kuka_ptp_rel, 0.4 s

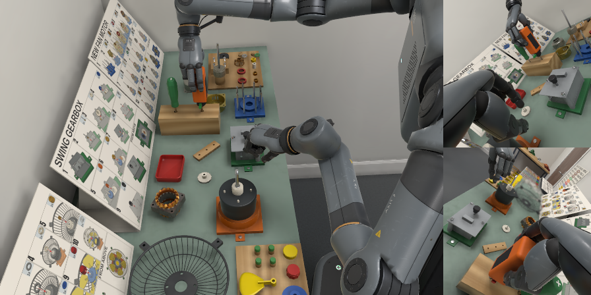R joints 58 28 -24 46 82 -96 -85, 655 -191 182, -3 1 -100, -20 98 2, 36, tips 17 20 123, 26 72 125, 6 72 125, -13 42 57. L joints 17 52 -70 131 -20 -60 74, 426 32 147, 28 -11 -95, -89 34 -31, 9, tips 17 -29 124, 25 -64 125, 6 -44 75, -13 -41 67. Torso joints 771. Base. Camera 275 795 933, 22 -68 -70, -96 -26 -6

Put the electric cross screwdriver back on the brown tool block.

R: PTP_REL {A1 0.28, A2 -0.22, A3 -0.10, A4 -0.79, A5 -0.06, A6 0.14, A7 -0.41}
R: GRIP(36.7)
R: SET_thumb({thumb_x -3.1, thumb_y -34.0, thumb_z 10.2})
R: SET_index({index_x 1.9, index_y 19.6, index_z 4.7})
R: SET_middle({middle_x 0.0, middle_y 17.3, middle_z 5.5})
L: PTP_REL {A1 0.07, A2 -0.05, A3 0.01, A4 -0.06, A5 0.11, A6 -0.01, A7 -0.04}
L: GRIP(9.2)
